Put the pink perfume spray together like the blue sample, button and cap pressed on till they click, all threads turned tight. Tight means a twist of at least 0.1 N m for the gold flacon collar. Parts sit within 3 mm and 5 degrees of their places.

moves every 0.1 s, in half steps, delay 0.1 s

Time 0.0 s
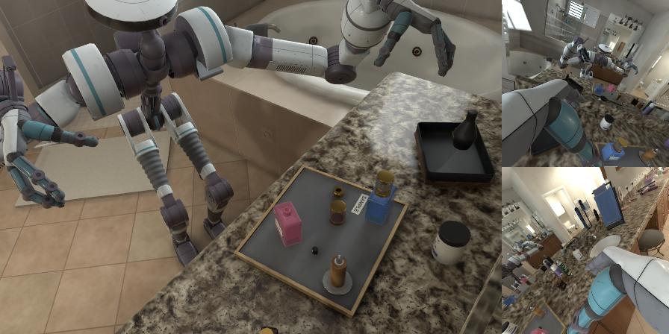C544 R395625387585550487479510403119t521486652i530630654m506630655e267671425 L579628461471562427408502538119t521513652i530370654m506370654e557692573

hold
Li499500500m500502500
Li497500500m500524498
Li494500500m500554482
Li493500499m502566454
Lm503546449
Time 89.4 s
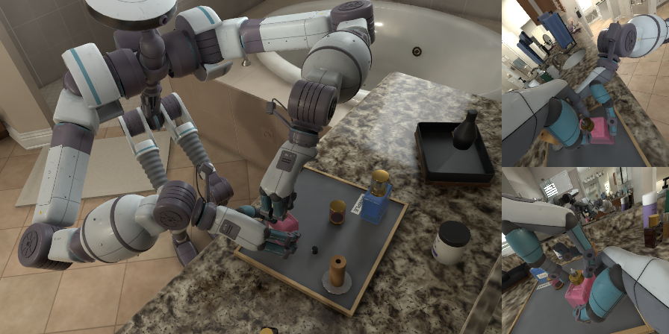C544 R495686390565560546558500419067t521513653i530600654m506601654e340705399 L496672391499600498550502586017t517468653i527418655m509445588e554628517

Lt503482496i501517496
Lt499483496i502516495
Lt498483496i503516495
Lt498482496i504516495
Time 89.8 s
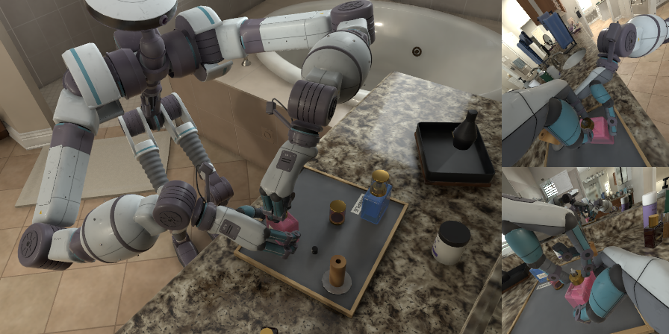C544 R495686390565560546558500419067t521513653i530600654m506601654e340705399 L496672391499600498550502586011t520465653i524422655m509445588e554628517

Lt499482496i504517495
Lt499481496i504517495
Lt500480497i504518495
Lt501479497i503518495
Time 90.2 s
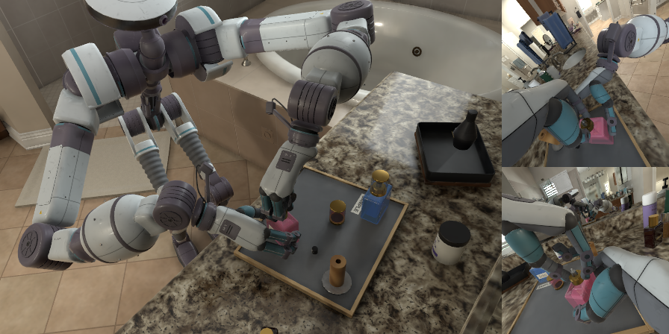C544 R495686390565560546558500418067t521513653i530600654m506601654e340705399 L496672391499600498550502586008t513463653i530424655m509445588e554628517

Lt503479497i500518495
Li498517495
Lt497498500i503502500
Lt496501500i504499500
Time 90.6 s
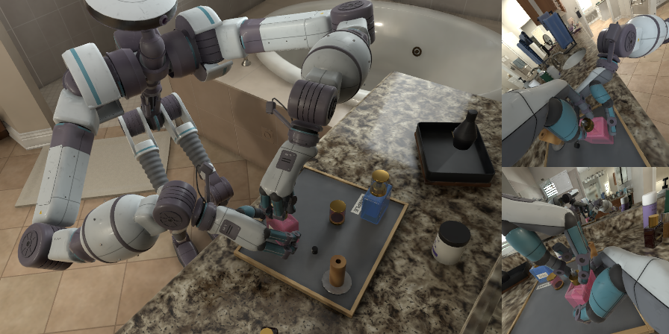C544 R495686390565560546558500418067t521513653i530600654m506601654e340705399 L496672391499600498550502586000t505457653i538429655m509445588e554628517

L500502500t496502500i504497500
Lt501505500i500495500
L500502500t508509500i493491500
Lt515510500i486491500
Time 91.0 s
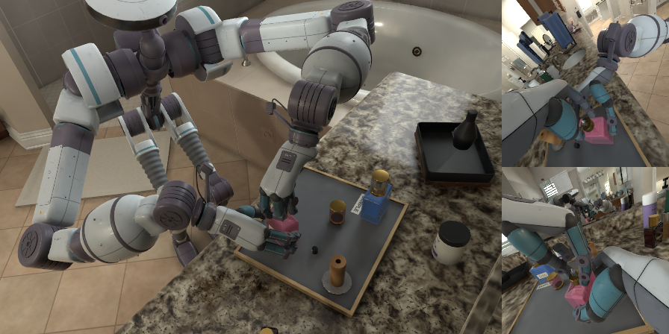C544 R495686390565560546558500419067t521513653i530600654m506601654e340705399 L496673391499600498550502586003t502459653i542427655m509445588e554628517

Lt516508500i485493500
Lt511501499i490500499
Lt506491498i496509498
Rt501518498 Lt503483497i500516496
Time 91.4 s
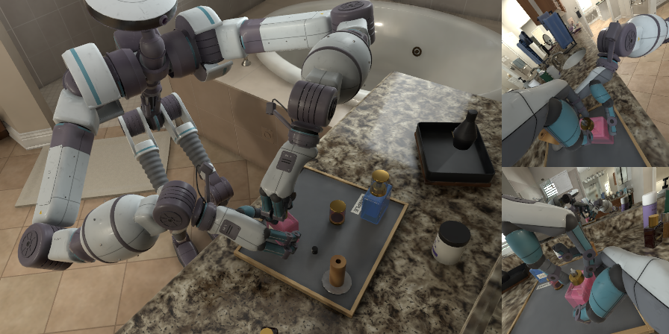C544 R495686390565560546558500419067t521513653i530600654m506601654e340705399 L496673391499600498550502586017t519468653i525418655m509445588e554629517

Lt499482497i502517496
hold
Lt498483496i504516495
Lt498482496i504517495
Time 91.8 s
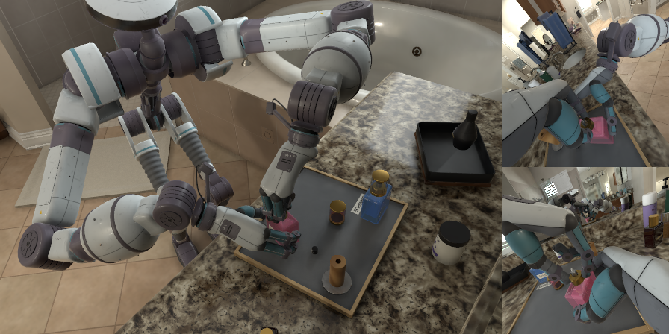C544 R495686390565560546558500419067t521514653i530600654m506601654e340705399 L496673391499600498550502586011t519465653i524422655m509445588e554628517

Lt498481496i504517495
Lt499480496i504518495
Lt500479497i503518495
Lt502479497i502519495
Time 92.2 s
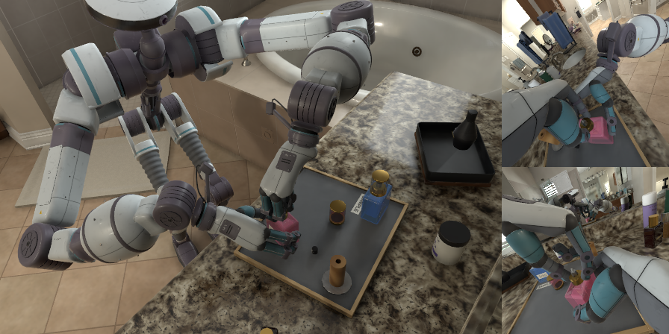C544 R495686390565560546558500418067t522514653i530600654m506601654e340705399 L496673391499600498550502586008t512462653i531424655m509445588e554628517

Lt504480497
Lt498496500i504503500
Lt497500500i504500500
Lt496501500i505498500
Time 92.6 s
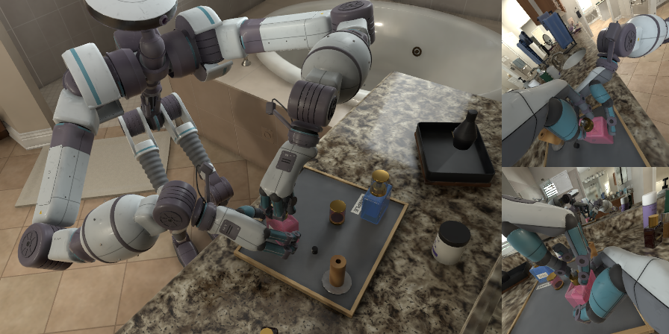C544 R495686390565560546558500418067t522514653i530600654m506601654e340705399 L496673391499600498550502586000t504457653i538429655m509445588e554628517

Lt498502500i502496500
Lt505507500i496493500
Lt513510500i488491500
Lt516509500i484492500
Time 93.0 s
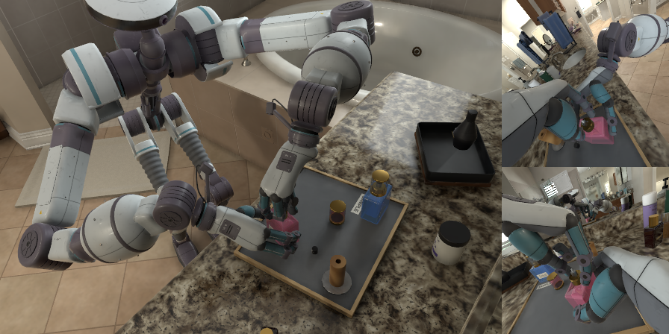C544 R495686390565560546558500419067t522513653i530600654m506601654e340706399 L496673391499600498550502586005t503460653i541425655m509445588e554629517

Lt513504500i488497500
Lt508495499i494506499
Lt504486497i499514497
Lt503482496i501517496
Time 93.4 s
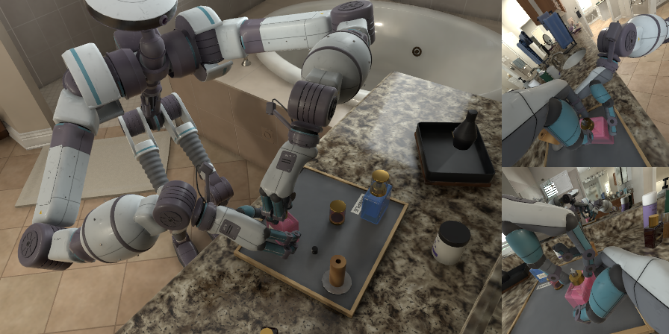C544 R495686390565560546558500419067t522513653i530600654m506601654e340706399 L496673391499600498550502586015t520467653i525420655m509445588e554629517

Lt499483496i502516495
Lt498483496i503516495
Lt498482496i504517495
Lt499481496i505517495
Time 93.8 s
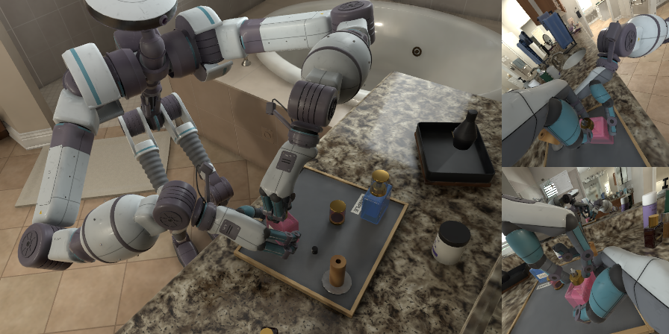C544 R495686390565560546558500418067t522513653i530600654m506601654e340706399 L496673391499600498550502586011t518465653i525423655m509445588e554629517

Lt499480496i505517495
Lt500479497i504518495
Lt502479497i502518495
Lt503480497i499518495
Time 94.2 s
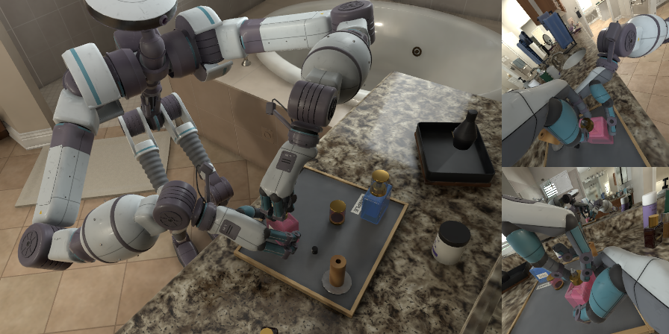C544 R495686390565560546558500418067t522514653i530600654m506601654e340706399 L496673391499600498550502586006t510461653i533426655m509445588e554629517

Lt505481497i497517494
Lt497498500i503501500
Lt496501500i505498500
L501502498t497502500i504497500
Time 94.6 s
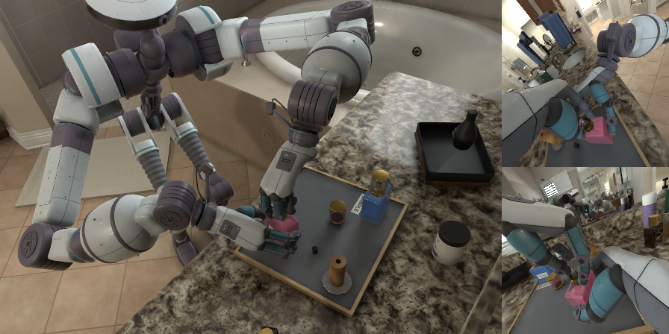C544 R495686390565560546558500418067t522514653i530600654m506601654e340705399 L496673391499600498550502586000t504457653i539430655m509445588e554628517

Lt502506500i499494500
Lt509509500i491491500
Lt515510500i485491500
Lt515507500i485494500
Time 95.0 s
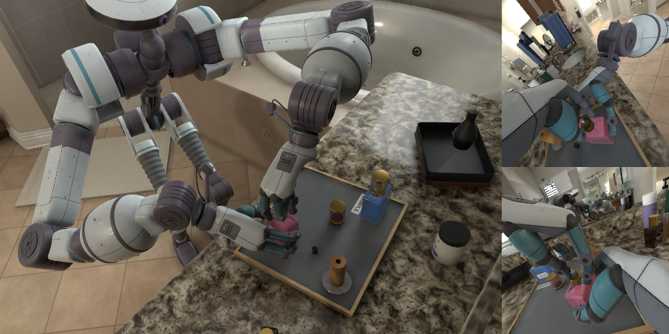C544 R495686390565560546558500419067t522513653i530600654m506601654e340706399 L496673391499600498550502586008t505462653i538423655m509445588e554629517

Lt510499499i491502499
Lt505489498i497511498
Lt503483496i501517496
Lt499483496i502517496
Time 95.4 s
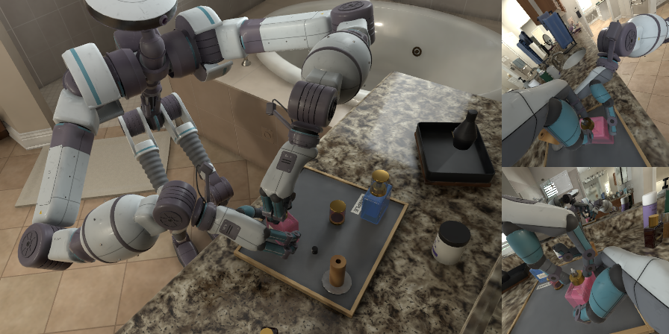C544 R495686390565560546558500419067t522513653i530600654m506601654e340706399 L496673391499600498550502586013t520466653i524421654m509445588e554629517

Lt499483496i503516495
Lt498482496i504516495
L500500500i505516495
Lt499480496i505517495
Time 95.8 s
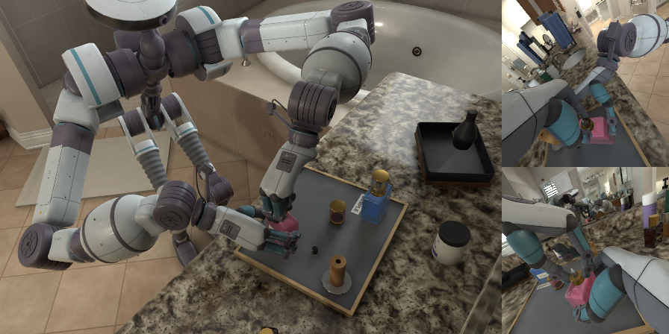C544 R495686390565560546558500418067t522514653i530600654m506601654e340706399 L496673391499600498550502586011t516465653i525423654m509445588e554629517

Lt500480497i504517495
Lt501479497i503518495
Lt503480497i501518495
Lt505480497i499518495
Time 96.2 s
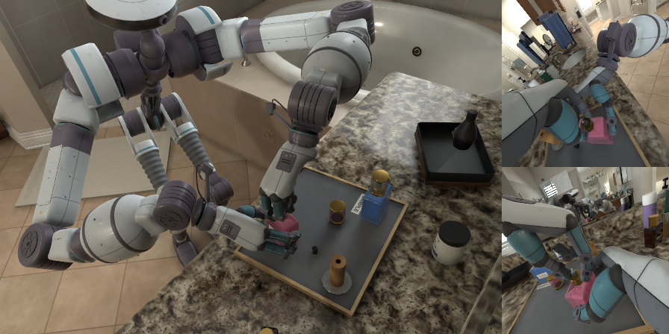C544 R495686390565560546558500418067t522514653i530600654m506601654e340706399 L496673391499600498550502586005t508460653i534426655m509445588e554629517

Lt498497500i503502500
Lt496500500i504499500
Lt496502500i504498500
Lt499504500i501496500
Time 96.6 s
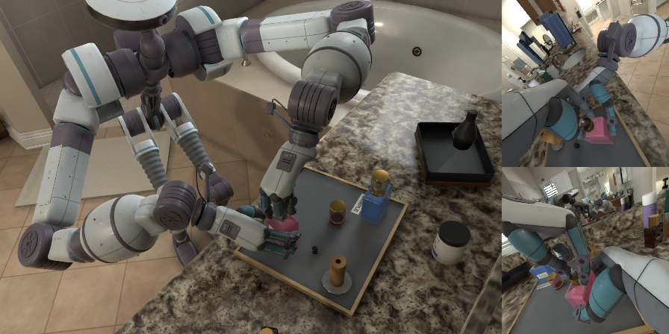C544 R495686390565560546558500418067t522514653i530600654m506601654e340706399 L496673391499600498550502586000t503457653i540429655m509445588e554629517

Lt506508500i494492500
Lt514510500i487490500
Lt517508500i485492500
Lt512503500i489498500
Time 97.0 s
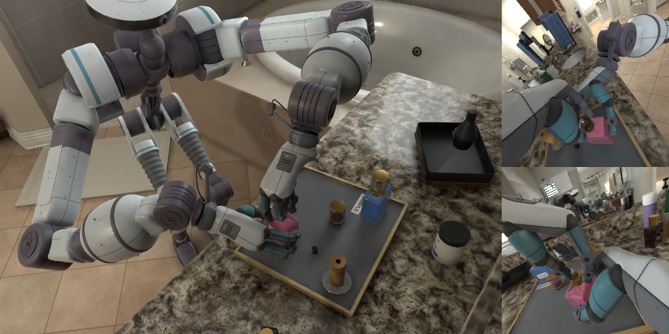C544 R495686390565560546558500419067t522513653i530600654m506601654e340706399 L496673391499600498550502586011t508464653i535421655m509445588e554629517

Lt507493499i495508498
Lt504484497i500516496
Lt503482496i501517496
Lt499483496i503516496
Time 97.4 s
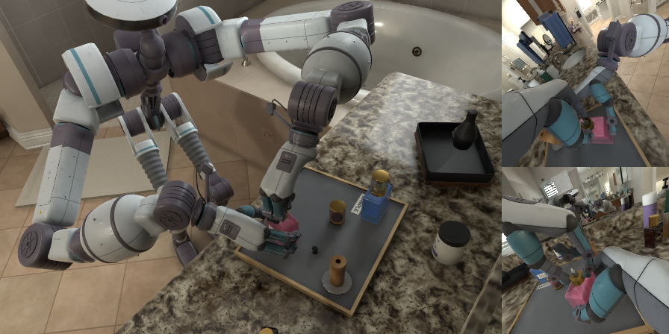C544 R495686390565560546558500419067t522513653i530600654m506601654e340706399 L496673391499600498550502586012t520466653i524422654m509445588e554629517

Lt498483496i503516496
L500500500t497482496i504517495
Lt498481496i504517495
Lt499480496i504517494
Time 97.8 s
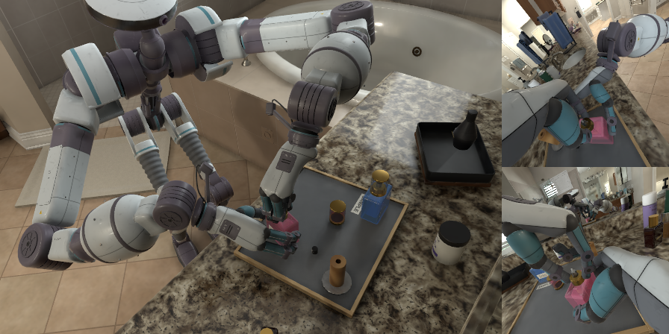C544 R495686390565560546558500418067t522514653i530600654m506601654e340706399 L496673391499600498550502586010t516465653i526423655m509445588e554629517

Lt501479497i504518495
Lt502479497i502518495
Lt503479497i500518495
Li497518494
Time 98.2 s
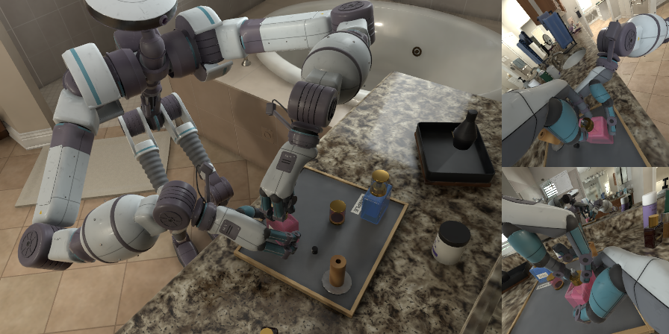C544 R495686390565560546558500418067t522514653i530600654m506601654e340706399 L496673391499600498550502586004t508460653i535427655m509445588e554629517

Lt497498500i504501500
Lt495501500i505499500
Lt497502500i504497500
Lt503506500i498494500
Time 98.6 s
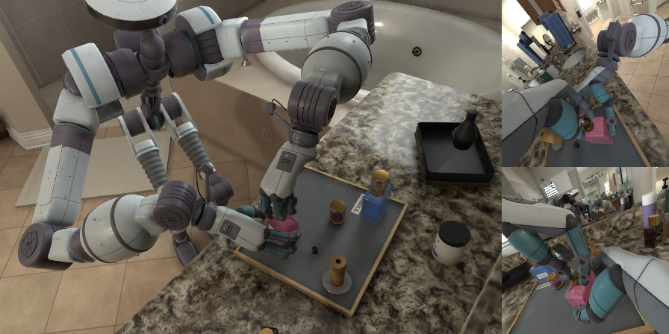C544 R495686390565560546558500418067t522514653i530600654m506601654e340706399 L496673391499600498550502586001t503458653i541429655m509445588e554629517

Lt511509500i490491500
Lt516510500i484491500
L500502500t514506500i486495500
Lt509497499i493504499
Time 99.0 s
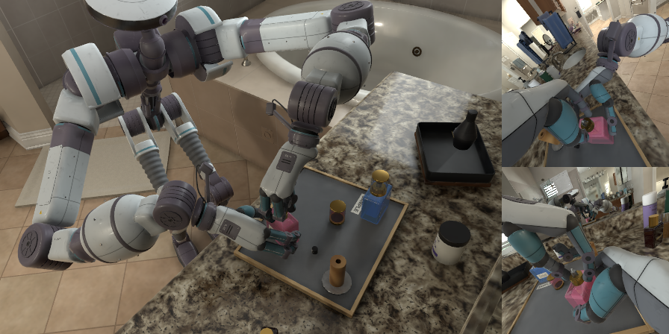C544 R495686390565560546558500419067t522513653i530600654m506601654e340706399 L496673391499600498550502586014t512466653i532419655m509445588e554629517

Lt504487497i498513497
Lt503482496i501517496
Lt499482496i502517496
hold
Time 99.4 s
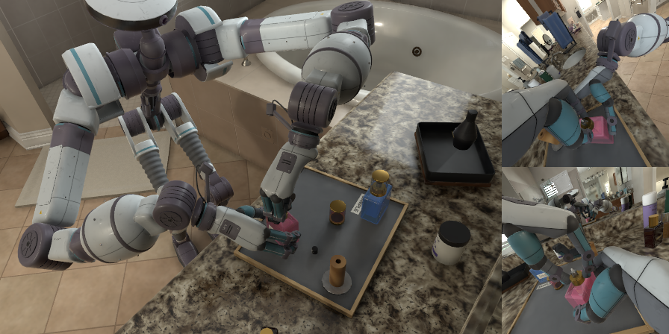C544 R495686390565560546558500419067t522513653i530600654m506601654e340706399 L496673391499600498550502586012t519465653i524422655m509445588e554629517

Lt498482496i504517495
Lt498481496i505517495
Lt498480496i506518495
Lt497479496i505519494
Lt498479496i503519494
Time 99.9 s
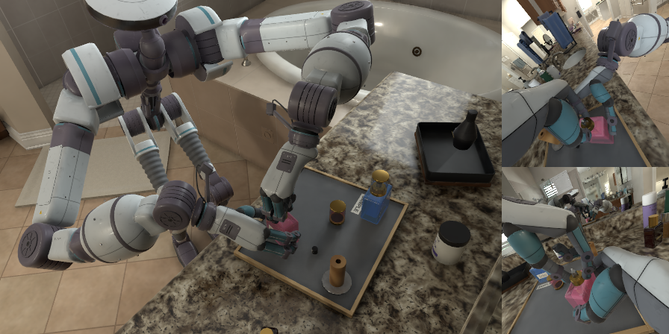C544 R495686390565560546558500418067t522513653i530600654m506601654e340706399 L496673391499600498550502586010t515464653i529423655m509445588e554629517

Lt500479496i501519494
Lt501479497i499519495
Lt493495499i504504500
Lt491497499i504501500
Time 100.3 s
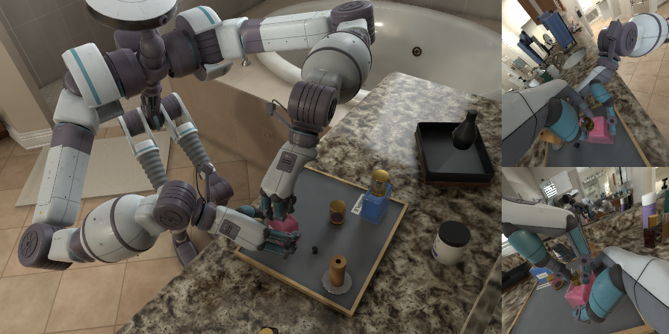C544 R495686390565560546558500418067t522513653i530600654m506601654e340706399 L496673391499600498550502587004t510461654i538428655m509445588e554629517

Lt492499499i504498500
Lt499503499i499495499
Lt508508500i493491500
Lt515510500i486490500
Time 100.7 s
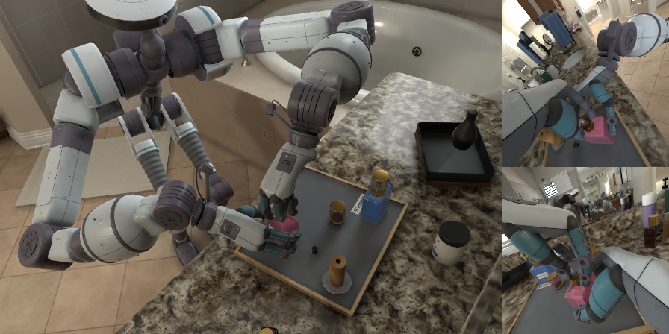C544 R495686390565560546558500418067t522513653i530600654m506601654e340706399 L496673391499600498550502586003t501459653i542427655m509445588e554629517

Lt516508500i485493500
Lt511501499i490500499
Lt506491498i496510498
Lt503483497i500517497
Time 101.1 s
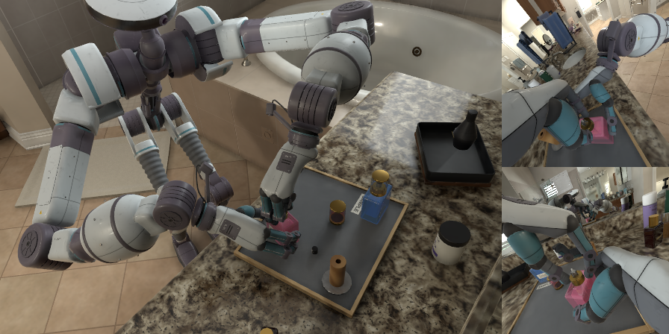C544 R495686390565560546558500419067t522513653i530600654m506601654e340706399 L496673391499600498550502586016t519468653i525418655m509445588e554629517

Lt499482496i502517496
hold
Lt498483496i504516495
Lt498482496i505517495
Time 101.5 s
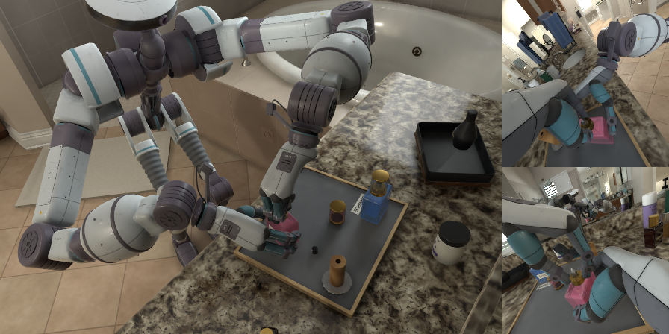C544 R495686390565560546558500418067t522513653i530600654m506601654e340706399 L496673391499600498550502586011t519465653i524422655m509445588e554629517

Lt497481496i505517495
Lt496479496i505518495
L498502501500502500500t496478496i504519494
Lt496478496i502520494
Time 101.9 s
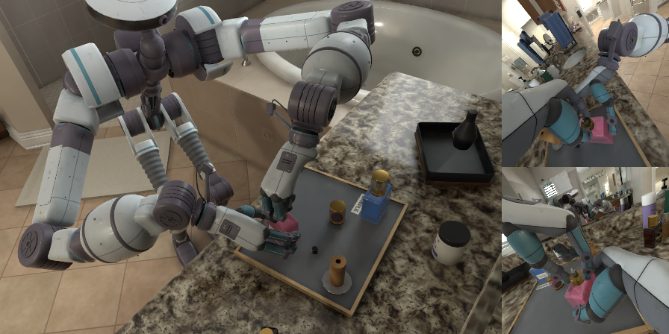C544 R495686390565560546558500418067t522514653i530601654m506601654e340706399 L496673391499600498550502587009t516464654i532424655m509445588e554629517

L501502498t498478496i500519495
Lt501483497i499514496
L502504494t499488498i500507498
Lt492495498i503498500
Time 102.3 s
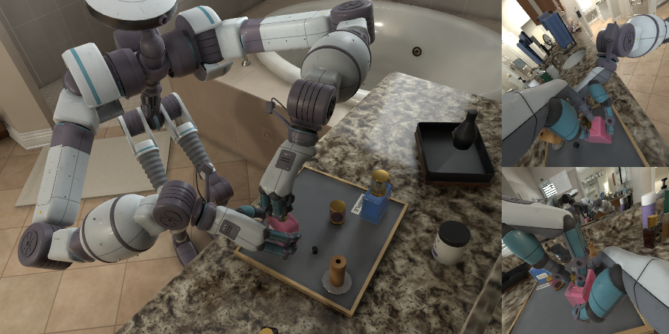C544 R495686390565560546557501418067t523515653i530602654m506601654e340705399 L496672392500600498550502586001t512460655i538433654m509445588e554628518

Lt488498498i505495501
Lt492501498i502493500
Lt504506499i495490500
Lt513510500i487490500
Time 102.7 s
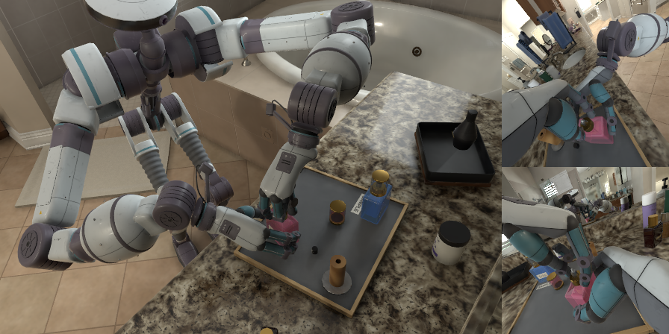C544 R495686390565560546558500418067t522514653i530601654m506601654e340706399 L496673391499600498551502586004t502460653i541427654m509445588e554629517

Lt516508500i484492500
Lt498499500i502501500
Lt500499500i501500500m500500503
Lt506501500i494497500m500501505
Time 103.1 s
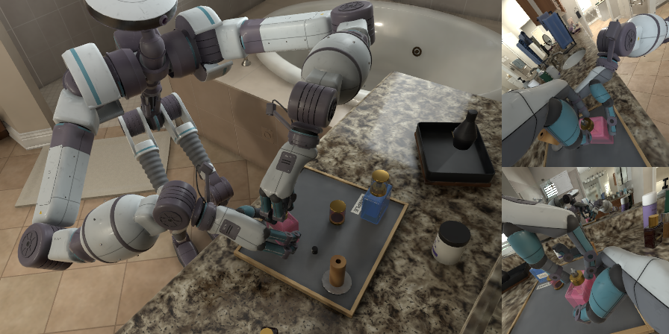C544 R495686390565560546558500419067t522514653i530601654m506601654e340706399 L496673391499600498551502586014t512466653i532419655m509445588e554629517

hold
Lt508500500i494499500
Lt503502500i498498500
L500502500t501502500i499498500
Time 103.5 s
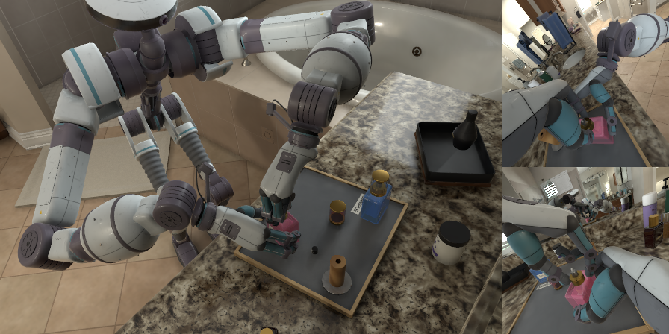C544 R495686390565560546558500419067t522514653i530601654m506601654e340706399 L496673391499600498551502586017t521468653i523416655m509446593e554629517

hold
L500500500
L500492500
L500484500
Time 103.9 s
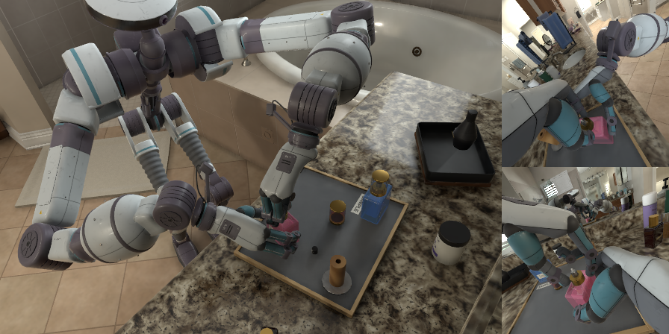C544 R495686390565560546558500419067t522514653i530601654m506601654e340706399 L496673391499600498551502586020t522470653i523414655m509446593e554629517

L509470496500496500500
L520458489500492500500e495474503
L540468476500480500500
L558492464500470500500
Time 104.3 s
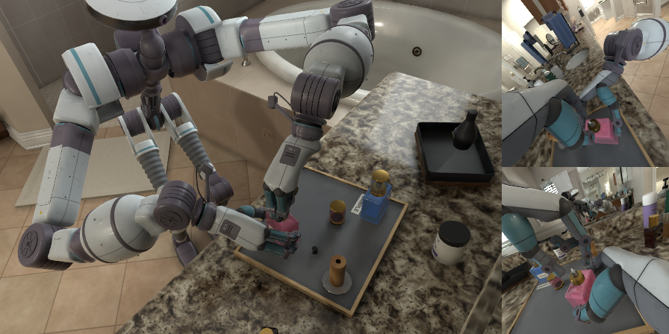C544 R495686390565560546558500419067t521514653i530601654m506601654e340706399 L499667389499600498547502588020t522470653i523414655m509446593e553626517

L565520460498462501500
L563536462498460501500
L552554471498462499500e499502496
L539566478498462499500e500500500
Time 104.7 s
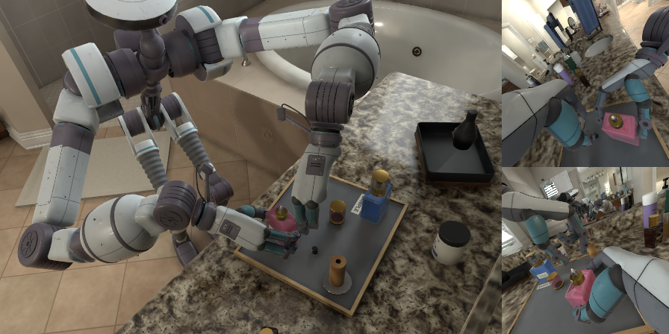C544 R495686390565560546558500419067t521514653i530600654m506601654e340705399 L512671382499600497522503597020t522470653i523414655m509446593e553625516

L523564486498472499500e501506498
L510552494499484498500e502508501
L502532499
L500514500
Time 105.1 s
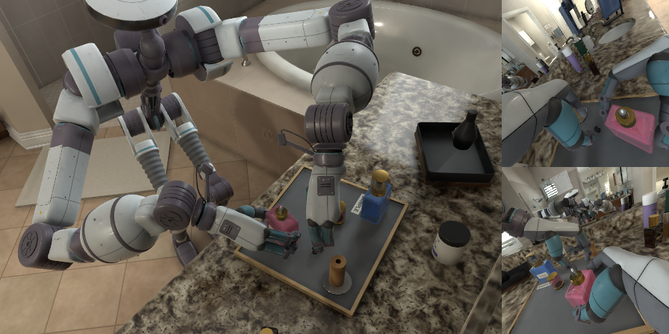C544 R495686390565560546558500419067t521514653i530600654m506601654e340706399 L516683379500600497506503600020t522470653i523414655m509446593e553626516

hold
hold
L496508501t500498500i500501500
L491518502t500499500
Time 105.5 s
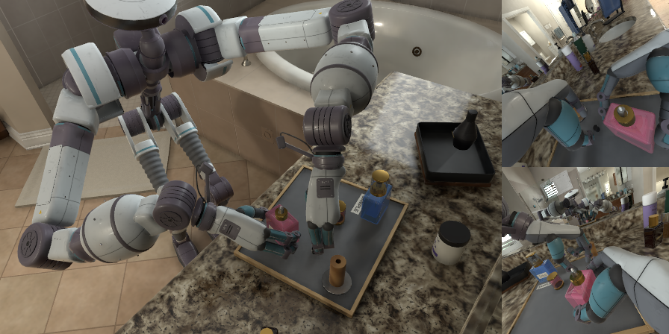C544 R495686390565560546558500419067t521514653i530600654m506601654e340705399 L516684379500600496506504600020t522470653i523414655m509446593e553627516

L491530502t500495499i500504499m500500499
L494536500t500499500i500501500m499500500
L496534501t500499500i500501500
L498524499t500495499i501505499m500500498
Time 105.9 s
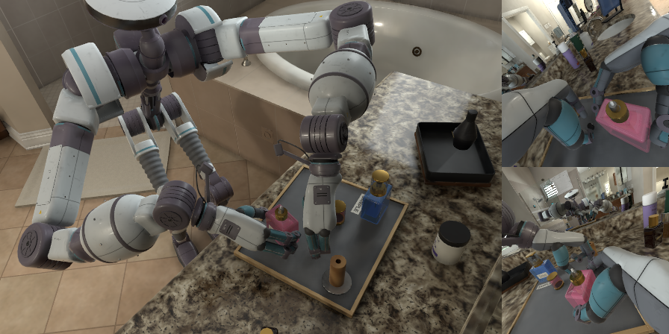C544 R495686390565560546558500419067t521514653i530600654m506601654e340705399 L514690379500600497506503600016t522467653i523416654m508446592e553629515

L500516500t501489497i502512497m500501496
L500512500t500501500i500498500m500500501
Lt499500500i500500501m500499501
Lt499506502i499494502m500499503
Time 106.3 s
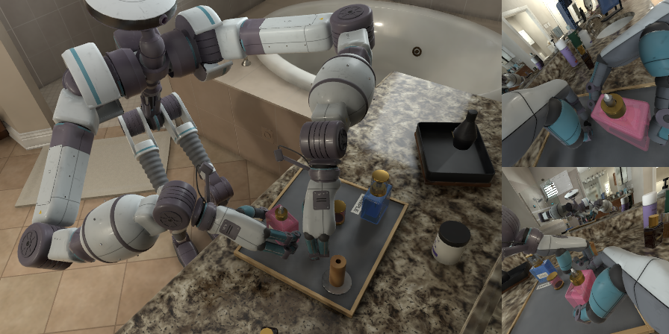C544 R495686390565560546558500419067t521514653i530600654m506601654e340705399 L514693379500600496506503600009t522462652i524420654m508446591e554631515

Lt500501501i500501500m500500501
Lt499504501i499498500m500500501
Lt500501501i500501501
Lt500497501i500503501
Li501505500
Lt500495500i501507500
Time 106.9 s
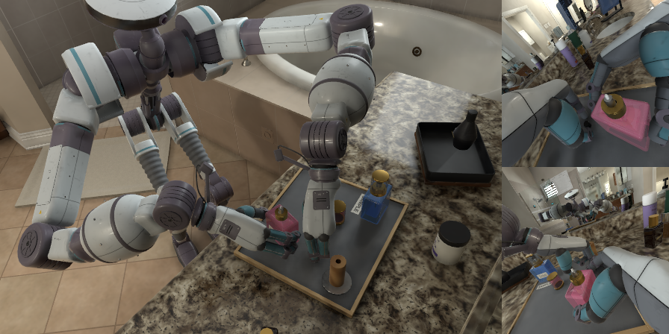C544 R495686390565560546558500419067t521514653i530601654m506601654e340705399 L514693379500600497506503600011t522463653i523419655m508446593e554631515

Lt500494500i501506500
Lt499493500i500506500
Lt499493499i500506499
Lt500492499i501506500
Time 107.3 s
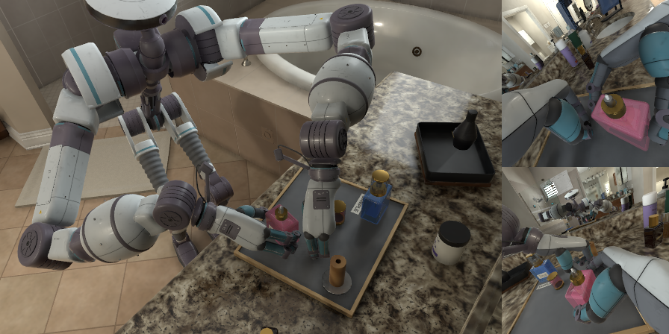C544 R495686390565560546558500419067t521514653i530601654m506601654e340705399 L514693379500600497506503600003t522460654i524427655m508446593e554631515

Rt502518499m499493499 Lt501494498i501504499
Lt501490497i501507497m500500497
L500504500t501487496i501511496m500501496
Lm500500496e499494502
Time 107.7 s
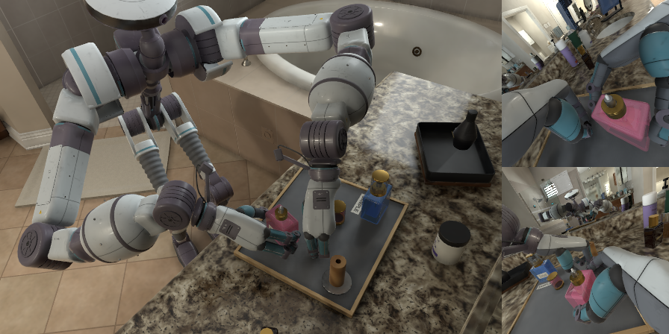C544 R495686390565560546558500419067t522513653i530600654m505601654e340705399 L514693379500600497506503600000t521458654i524429655m508446592e554631515

L500502500i502511496m500500496
L501494498m500500496
L500480500m500500496
L500448500
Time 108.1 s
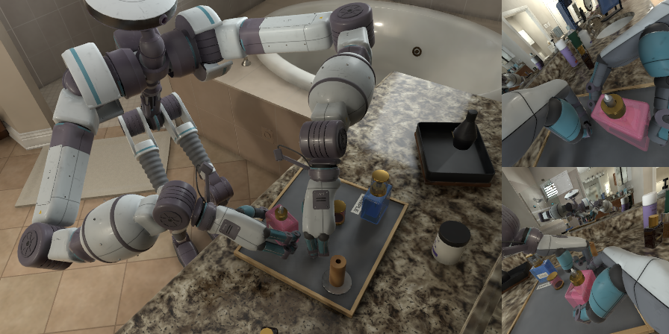C544 R495686390565560546558500419067t522513653i530600654m505601654e340705399 L514693379500600497506503600000t521457654i524429655m508446587e553630515

L500420500t503488497m500500496e495466505
L496400501500506500500e492456506
L490394506500512500500m500500496e492460506
L482394512500516500500e493466504
